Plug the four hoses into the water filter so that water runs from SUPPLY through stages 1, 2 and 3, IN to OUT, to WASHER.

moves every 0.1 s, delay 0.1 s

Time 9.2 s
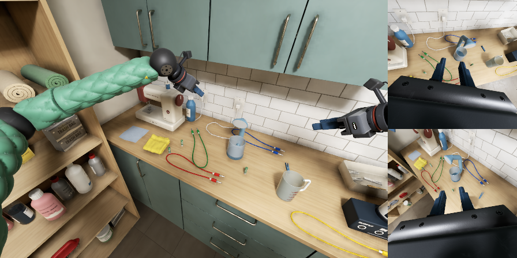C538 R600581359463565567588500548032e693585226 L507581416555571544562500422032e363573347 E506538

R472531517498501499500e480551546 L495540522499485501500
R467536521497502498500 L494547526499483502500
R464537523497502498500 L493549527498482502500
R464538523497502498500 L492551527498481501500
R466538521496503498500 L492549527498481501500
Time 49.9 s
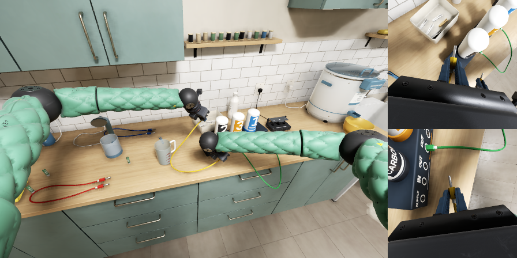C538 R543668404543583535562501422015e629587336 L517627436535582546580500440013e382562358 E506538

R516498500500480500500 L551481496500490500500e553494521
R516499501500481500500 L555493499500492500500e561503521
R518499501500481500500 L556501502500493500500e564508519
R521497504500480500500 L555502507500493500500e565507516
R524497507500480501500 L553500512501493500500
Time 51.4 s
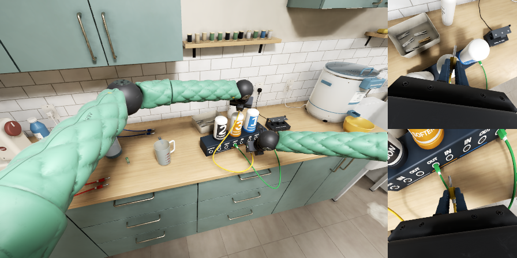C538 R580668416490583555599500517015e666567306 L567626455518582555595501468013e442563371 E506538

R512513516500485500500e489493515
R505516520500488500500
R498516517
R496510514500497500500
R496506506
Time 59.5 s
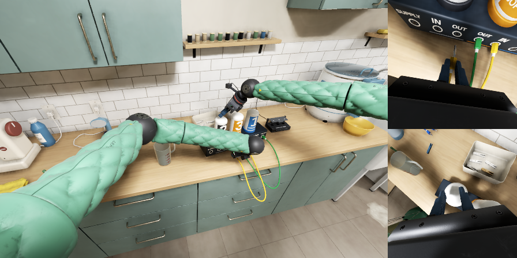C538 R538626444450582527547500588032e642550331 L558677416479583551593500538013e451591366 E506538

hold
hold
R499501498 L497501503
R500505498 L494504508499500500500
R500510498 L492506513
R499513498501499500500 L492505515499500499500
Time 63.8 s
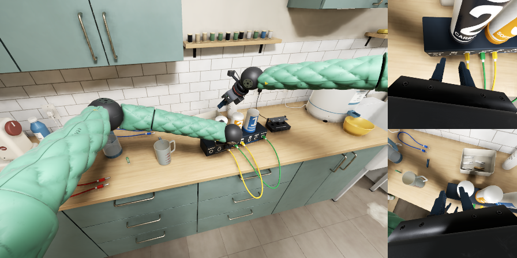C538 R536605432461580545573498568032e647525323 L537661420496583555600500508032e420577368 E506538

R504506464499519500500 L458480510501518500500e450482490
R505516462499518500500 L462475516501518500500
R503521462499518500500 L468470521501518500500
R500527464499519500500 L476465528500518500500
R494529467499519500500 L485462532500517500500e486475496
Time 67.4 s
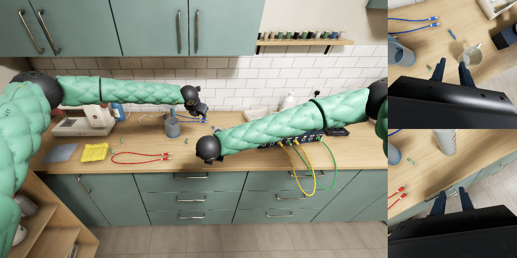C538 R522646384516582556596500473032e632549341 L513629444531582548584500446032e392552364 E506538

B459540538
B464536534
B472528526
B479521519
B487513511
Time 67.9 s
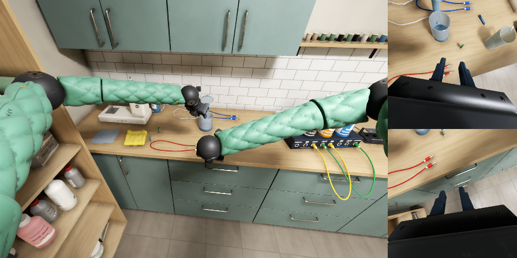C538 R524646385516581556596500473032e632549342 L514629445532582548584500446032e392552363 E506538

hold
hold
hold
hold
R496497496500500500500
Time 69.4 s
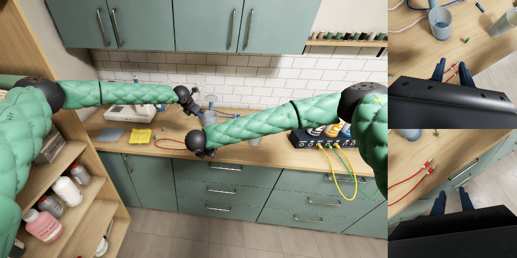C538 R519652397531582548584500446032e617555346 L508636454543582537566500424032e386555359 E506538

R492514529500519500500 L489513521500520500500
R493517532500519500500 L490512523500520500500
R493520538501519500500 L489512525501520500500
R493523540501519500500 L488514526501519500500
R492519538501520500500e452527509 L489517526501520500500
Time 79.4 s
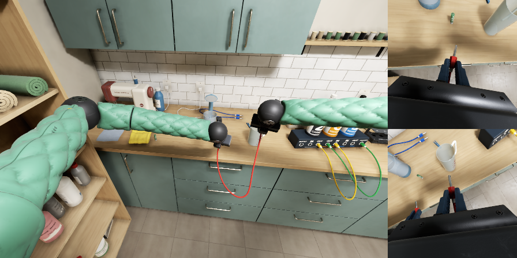C538 R583624407521581554593500463013e668542305 L538654414520581556594500467015e406575366 E506538

R501490501500481500500 L508492469500482501500e529509505
R501490502500481500500 L508492471500484500500e529506505
R501491501500480501500e507497488 L506493475500486500500e524508503
R500490501500480500500 L504494482500490500500e519507502
R501489501500480500500 L501495488500493500500
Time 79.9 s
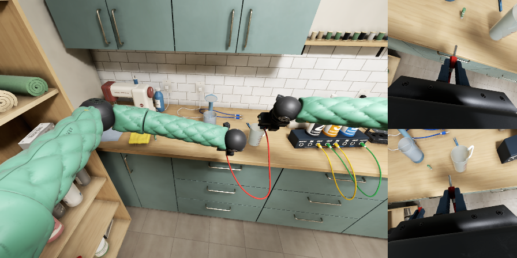C538 R584620408501582558600501498013e674541295 L542650400502581559600500496015e417578368 E506538

R500490500500481500500 L499497494
R501490500501481500500
R501490500501482500500
R501492500500484500500e501497498
R500493499500488500500
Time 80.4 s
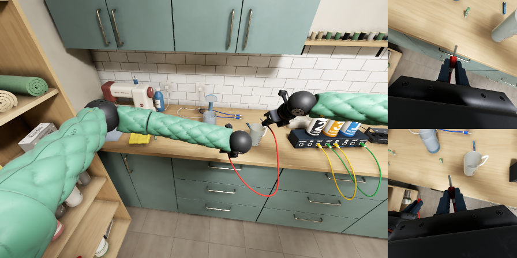C538 R585616409481581555595500532013e679539288 L542649397498581559600500503015e420579368 E506538

R500495499500493500500
R499498498500497500500
R498498499
hold
hold
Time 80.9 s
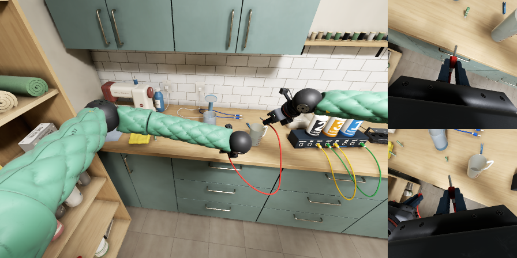C538 R585615409474581553590501543013e679538286 L542649397498581559600500503015e419579368 E506538

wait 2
R498499498 L499499499
R496499498 L497499499
L497499499
hold
L499499499
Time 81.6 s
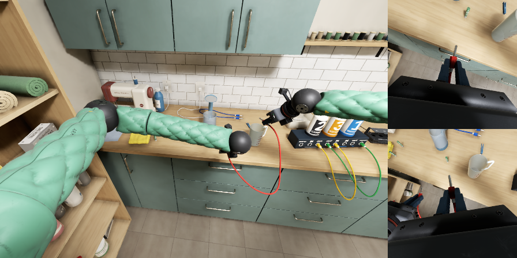C538 R585615409474581553590501543013e679538286 L542649397498581559600500503015e419579368 E506538

hold
hold
B501499499
B504496497
B507493495
B510490493
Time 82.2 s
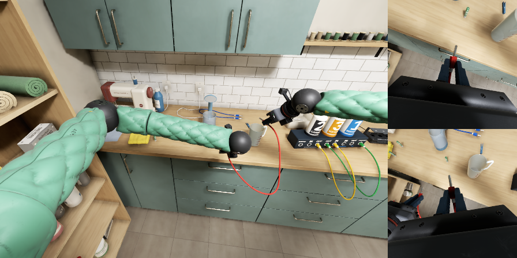C538 R585615409475581553590500543013e680538287 L542649397498581559600500503015e420579369 E506538

B513488491
B516485489
B518483488
B520481486
B522478484
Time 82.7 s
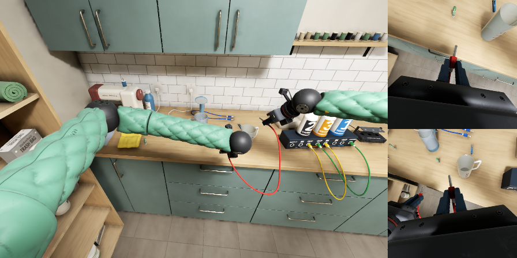C538 R585615409474581553590501543013e679538286 L543650397498581559600501503015e420579368 E506538

B524476483
B526475482
B528473480
B528472480
B529471478
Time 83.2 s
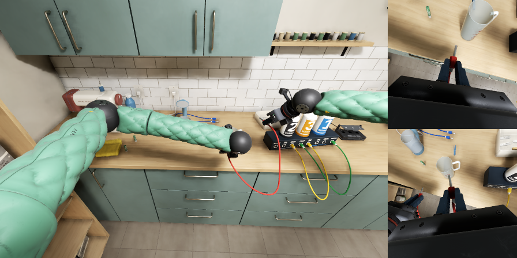C538 R585615409474581553590501543013e679538287 L542650397498581559600500503015e420579368 E506538

B530470478
B530471479
B531470478
B530470478
B529471479
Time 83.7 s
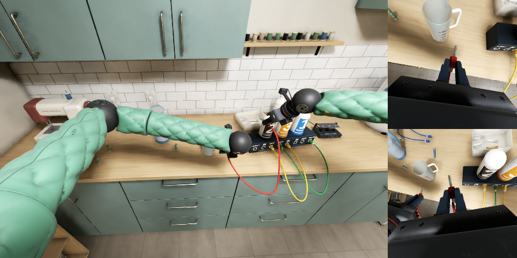C538 R585615409474581553590501543013e679538286 L542650397498581559600500503015e419579368 E506538

B529471479
B527473480
B527474480
B525476482
B523478484
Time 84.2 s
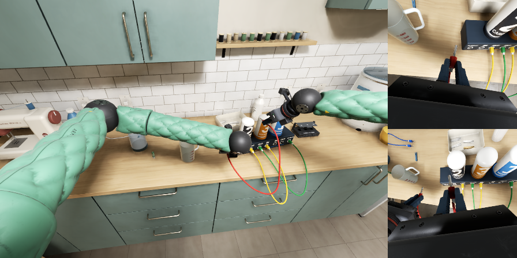C538 R585615409474581553590501543013e679538286 L542650397498581559600501503015e419579368 E506538

B520480486
B518482487
B516484488
B514487490
B511489492
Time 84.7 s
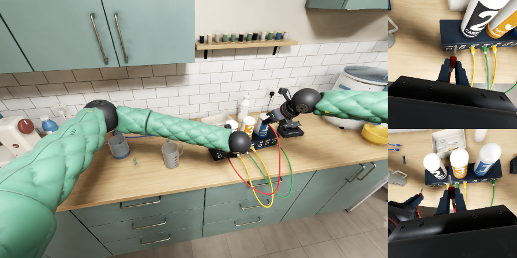C538 R584615409474581553590501543013e680538286 L542650396498581559600500503015e420579369 E506538

B509492494
B506495496
hold
hold
hold
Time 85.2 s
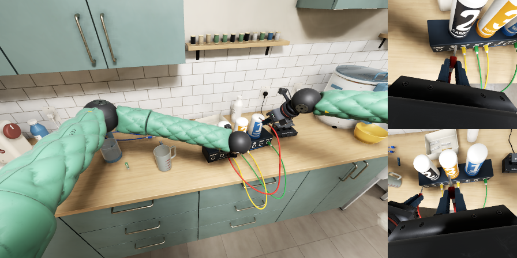C538 R584615409474581553590501543013e678538286 L541650396498581559600501503015e418579367 E506538

hold
hold
hold
hold
hold
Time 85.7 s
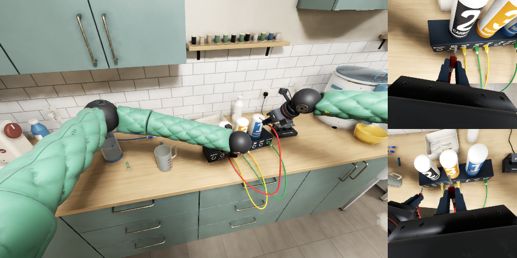C538 R585615409474581553590501543013e679538287 L542650397498581559600500503015e420579368 E506538

hold
hold
hold
R485499507500494500500 L506511495500493500500
R471500515500487500500 L513524490500487500500
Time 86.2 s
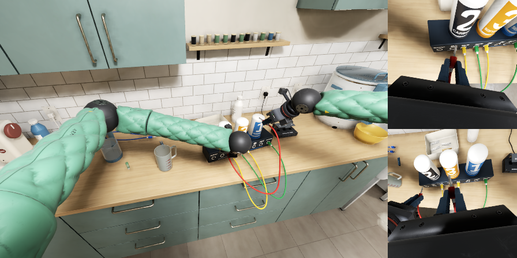C538 R585615409474581553590501543013e679538286 L542650397498581559600500503015e419579368 E506538

R460502522500483499500e475499541 L517535484500483500500
R456503523500482500500 L515537483500483500500
R452504521500482500500 L511536490500486499500
R449503519500482500500 L506531500500489499500e525524493
R450499519501482499500 L499523510501494500500e514515495
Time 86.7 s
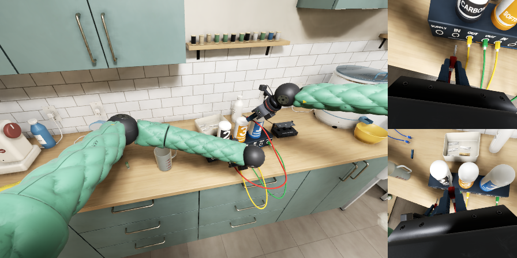C538 R568616418462581544577501564013e668538303 L549664391484581557596501526015e435594366 E506538

R452494520501483499500 L496517513501498500500e508509497
R459500518500485500500 L494513512e503507498
R466508517500487500500 L496509510
R480519511501492500500 L498504505
R490523505 L499500501500500500500
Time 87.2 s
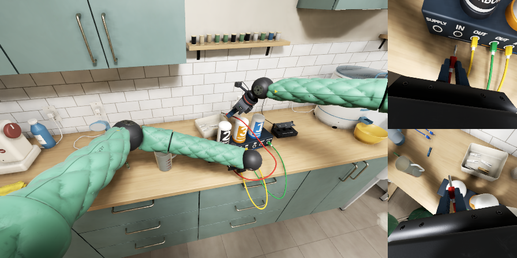C538 R544619430451582530553500585013e654543321 L549676397480581556594500534015e438598364 E506538

R497516500
R499505498500500500500
hold
R498497499
hold
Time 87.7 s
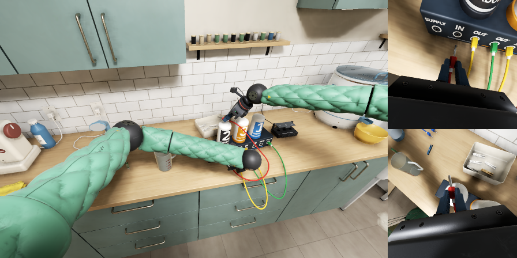C538 R542626431450581529550500586013e651548323 L548676397480581556594500534015e437598364 E506538

hold
L500499500
R500498499
R500498499
hold
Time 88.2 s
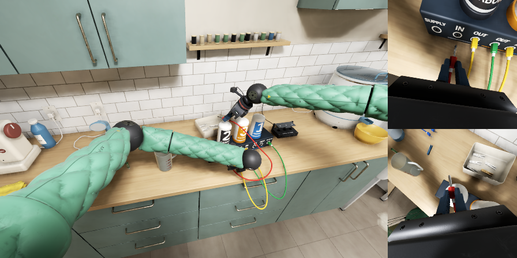C538 R542625431450581529550500586013e652548323 L549677398480581556594500534015e438598364 E506538

hold
hold
hold
hold
R499502498 L498502503
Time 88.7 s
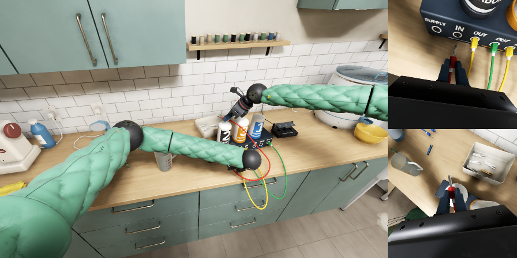C538 R542625432450581529550500586013e651548323 L549677398480581556594500534015e438598364 E506538

R499506498 L496504508
R498511498500499500500 L494506514
R498513499 L493505516
R498514498e492514508 L492503516
R498513498e493510506 L493500514500500499500
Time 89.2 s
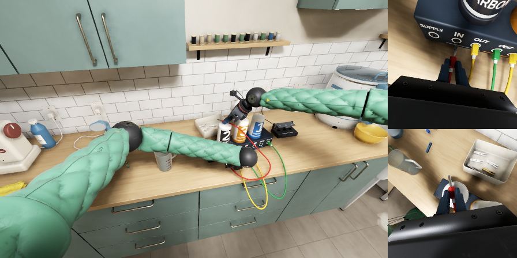C538 R542630432449581529549500587013e651551324 L547680404480581556594500534015e437599364 E506538

R498515498 L495498512
R498517498 L496500508
R498518498 L497498506
L498500503
hold
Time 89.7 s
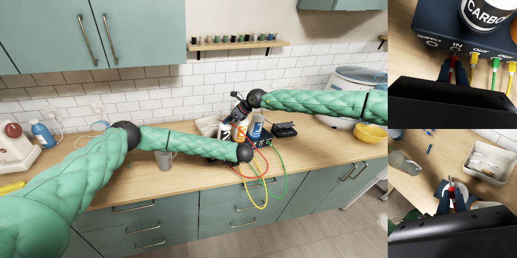C538 R542630433448580530550500587013e651551325 L545679410480581555594499534015e435598366 E506538

hold
L497499504
L496499507501500501500
L493499511
L491499515502500501500
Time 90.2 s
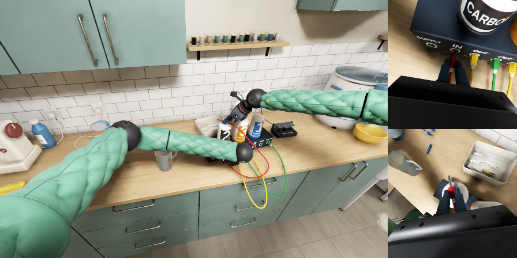C538 R542630434448580530550500587013e651552326 L545680411480580556594500534015e435598366 E506538

L490499517
L489499520503499501500
L489500520
L490500516
hold
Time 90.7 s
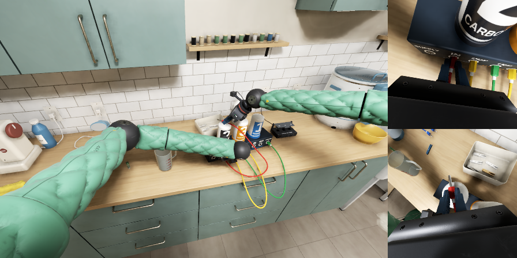C538 R542630434448580530550500587013e650552327 L543680416480581556594500534015e434598367 E506538

hold
R499510498499500499500 L495499507502499500500e504497501
R499502498 L498499501500500500500
R499498498500500499500 L499499500
R498495499 L498499500500500500517
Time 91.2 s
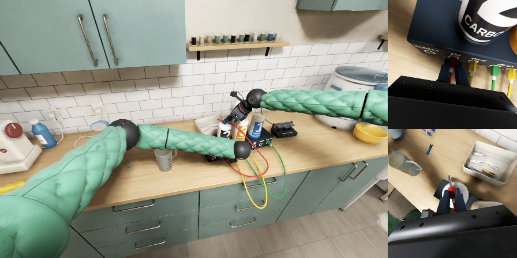C538 R542630434448580530550500587013e651552326 L543679415481581555594500534015e434597367 E506538

R498494497
hold
hold
R500494496 L500495495
R508483496500502500500 L503482489501501500500
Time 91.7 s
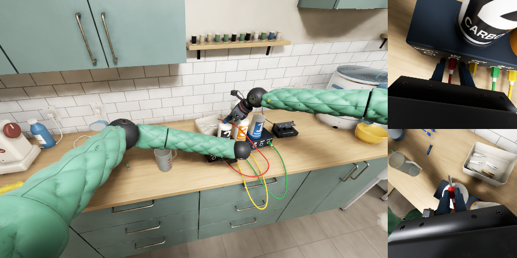C538 R542629431448580530550499587013e652550323 L543679413481581555594500534032e434597364 E506538

R518473496500505500500 L506468483501502500500
R534472494499508499500 L508454481500504500500
R546479491499511499500 L509448484499506500500
R553489490499513499500e522494475 L508445489500508500500e499472507
R555498490499514499500e521496475 L509444495500510500500e498469507
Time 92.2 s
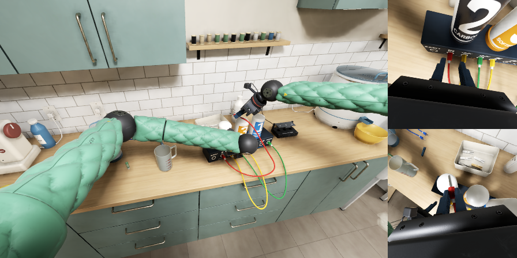C538 R558618429453580536561500579013e660544314 L547660406485581557596500527032e432589367 E506538

R555506491499513499500e519502477 L511444502500512500500e498469506
R552514490499512499500e517508478 L514447508499514500500e503470505
R550522490499511499500e515512481 L521451516499515500500
R547529490499511499500e512513484 L527458523499516500500
R543535489500510499500 L533466530500515500500
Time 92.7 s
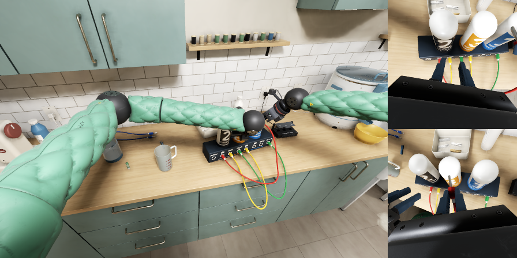C538 R586626424463582544577500564013e672544299 L556634410498581558600500503032e431572370 E506538

R538539488500510499500 L536472535500514500500
R533541487499510499500 L537478536500513499500
R530544486499511499500e502516498 L536480537500511499500
R526548485499511499500e500517501 L536480538500510499500
R522547487500511499500 L536482538500509500500
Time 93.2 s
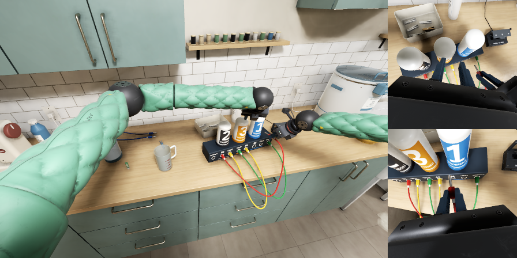C538 R605648418472582550587500549013e678551290 L575621429511582556598500480032e442564371 E506538

R518548492499510499500 L536488539500508500500
R513546499499508500500 L537493539501507499500
R506538506500505500500e487519521 L531507533501506499500
R501530509500504499500 L523519526501505500500
R496519511 L511522514
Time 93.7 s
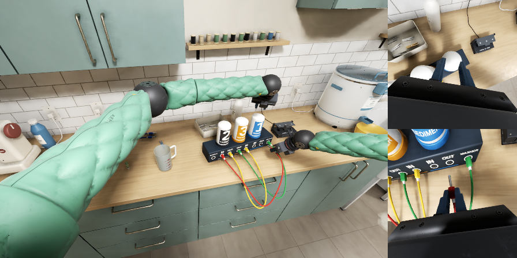C538 R612671418479583552593501536013e676560291 L593619449519582554595500467032e462563369 E506538

R494513509 L502517505
R495505505 L498509500500500499500
hold
R499498498
hold
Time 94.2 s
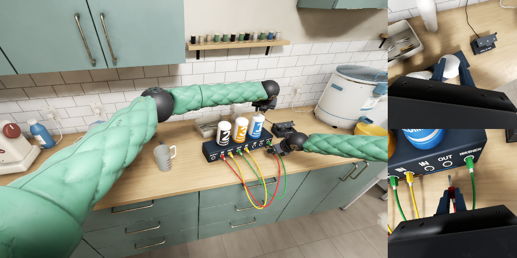C538 R611676421481583552594500535013e673564296 L595625451520582553594499466032e468567367 E506538

hold
hold
R498499498
hold
hold
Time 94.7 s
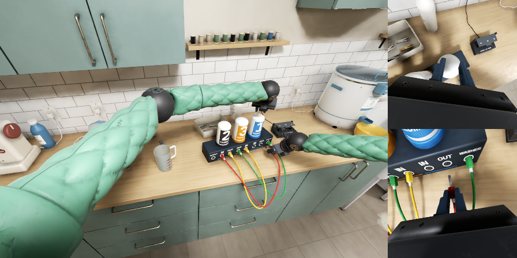C538 R611677422481583552594500535013e673564296 L595626451520582553594499466032e468568367 E506538

R498499498
hold
hold
hold
R497501503 L499502499
R495504508501500500500 L499505498501500500500
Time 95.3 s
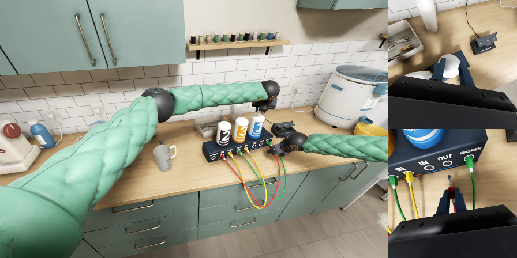C538 R611677422481583552594500535013e673564297 L595626451520582554594499466032e468568368 E506538

R492506513 L499510498
R492505515501501500500 L499512498
R493502515e482505524 L500514498500500500500
R493499513e484503521 L499512498
R494497510500500500500 L499514498
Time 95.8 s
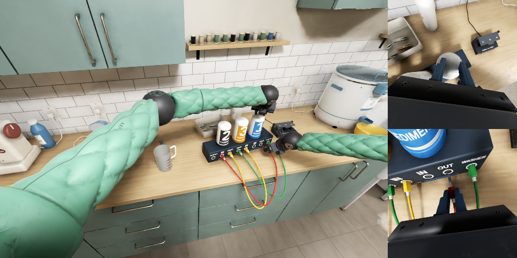C538 R609680428481583553594500534013e669566303 L595631451520582554594500466032e469570367 E506538

R495499507 L499516499
R497499505 L499517499
L499517499497500500500
hold
hold
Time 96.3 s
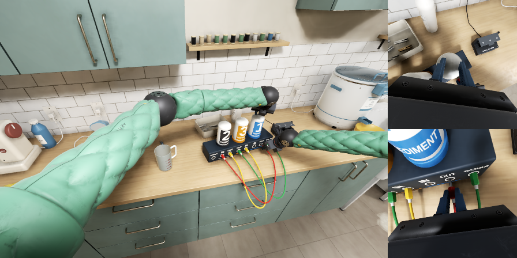C538 R608680434481583553594500534013e666566308 L596631453519580556594502466032e471571368 E506538

R497499502501500500500
R495498505
R493497510502500501500
R491497514
R490497516
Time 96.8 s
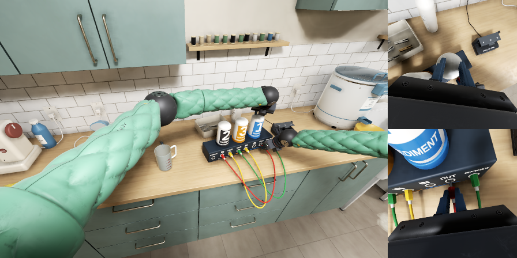C538 R608680435481582554594500534013e665567310 L596631453519580556594502466032e471571369 E506538

R490497517502499501500
R489497517503500501500 L500517498
R490497515
R491496511503500501500
hold
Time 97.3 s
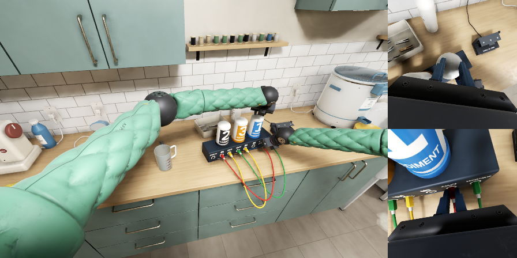C538 R606680440481582554594500534013e663568313 L595631454518580557594503466033e471571369 E506538

hold
R495497505502500501500 L500509498498500499500
R498498500501500500500e498500502 L500502498500500500500
R498498498 L500498498
R498498499500500500519 L499495499
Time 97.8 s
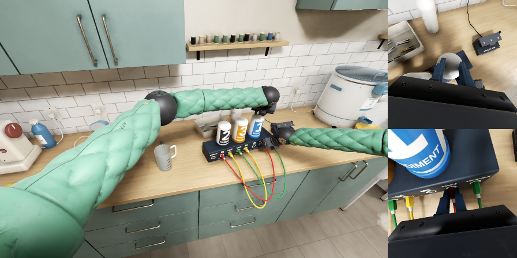C538 R606680438481582554594500534013e663567311 L596631452517580557594504466032e470570368 E506538

L498494498
hold
R497499498
R498496495 L497494496
R499484487500503500500 L491484493500501500500
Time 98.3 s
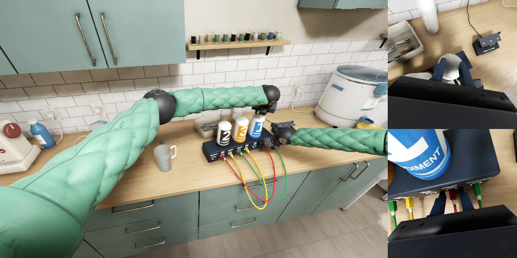C538 R606680437481582554594500534032e663566309 L595630451518580557594503466032e469569367 E506538

R499471479500505500500 L482474489500503500500
R494468477500510500500 L468474483500505500500
R486472478500515500500 L456483477500506500500e455495507
R480480484500519500500 L449492475499507499500e446499505
R479488490500519500500 L450497475499508499500
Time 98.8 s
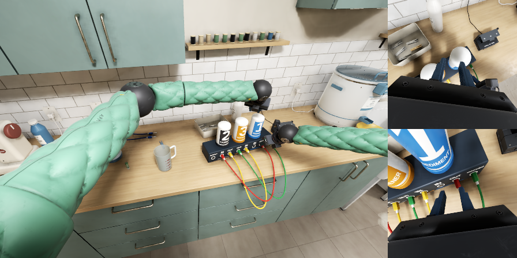C538 R602667428490582557599500517032e669564302 L581620444522580556591503459032e451564371 E506538

R479493492499519500500e488509515 L450502474499507500500
R479492491500519500500e487507516 L452503472499507501500
R479490488500519500500e486508517 L454503471499507500500
R476489485500518500500e484508519 L454503469499506500500
R473487481500518499500e483508520 L453504468499506500500
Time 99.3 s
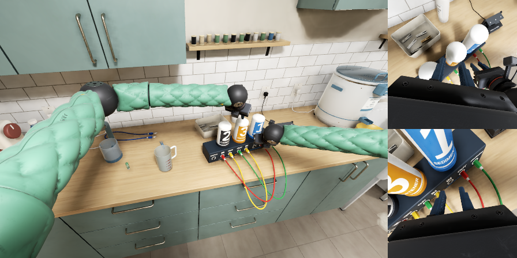C538 R593663423509582556598501483032e667566305 L557621430530580552585502448032e421563370 E506538

R471485479500519499500e482505521 L452503469499506500500
R468485476500519500500e480504523 L451503469499506500500
R469484476500519500500 L452501471499505500500
R469484476500519500500 L451501471499506501500e454500483
R471484477499519500500 L451500471499506500500e453498480
